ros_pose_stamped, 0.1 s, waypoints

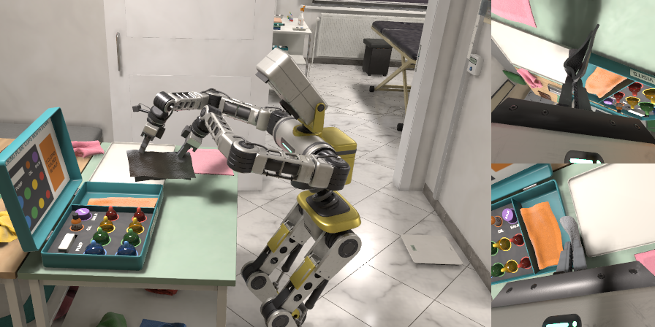R 583 -260 187, 40 -12 -91, -37 -93 -5, 4. L 449 -202 186, 44 -37 -82, 36 91 -22, 6. Base. Camera 799 1439 955, -31 -84 -43, -94 33 5
right_pose: {position: {x: 0.5833, y: -0.2599, z: 0.1871}, orientation: {x: 0.958, y: -0.191, z: 0.212, w: 0.018}}
right_gripper: {position: 0.0041}
left_pose: {position: {x: 0.4486, y: -0.2020, z: 0.1857}, orientation: {x: 0.146, y: 0.943, z: -0.156, w: 0.256}}
left_gripper: {position: 0.0062}
base: {forward: 0.0000, left: 0.0000, turn_left: 0.000}

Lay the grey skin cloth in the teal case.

right_pose: {position: {x: 0.6306, y: -0.2762, z: 0.1871}, orientation: {x: 0.958, y: -0.191, z: 0.213, w: 0.020}}
right_gripper: {position: 0.0040}
left_pose: {position: {x: 0.4959, y: -0.2183, z: 0.1857}, orientation: {x: 0.117, y: 0.935, z: -0.196, w: 0.272}}
left_gripper: {position: 0.0043}
